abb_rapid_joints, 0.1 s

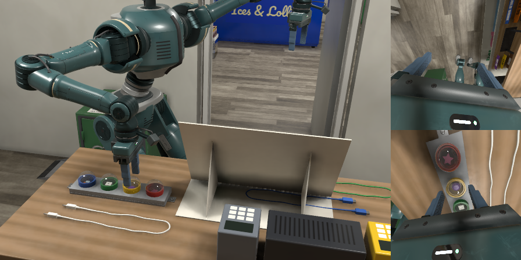R joints 95 99 -108 113 -96 76 -5, 316 -480 845, 3 1 -100, 34 -94 0, 58. L joints 126 45 -113 82 -66 98 -147, 500 290 1095, 0 0 -100, 0 -100 0, 110. Torso joints 350. Base. Camera 1024 -1256 1492, -48 76 -43, 84 54 1
T_ROB_R: MoveAbsJ [95.2,99.1,-108.4,113.4,-96.2,76.1,-4.7], vmax, fine, tool0;
T_ROB_R: g_MoveTo 57.9;
T_ROB_L: MoveAbsJ [126.0,45.3,-112.6,81.8,-66.3,97.7,-146.8], vmax, fine, tool0;
T_ROB_L: g_MoveTo 110.0;
Set_torso [350.5];
Set_base [0.0,0.0,0.0];

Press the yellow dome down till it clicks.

T_ROB_R: MoveAbsJ [95.5,97.9,-107.1,112.9,-95.5,79.5,-4.2], vmax, fine, tool0;
Set_base [-0.1,0.0,0.0];
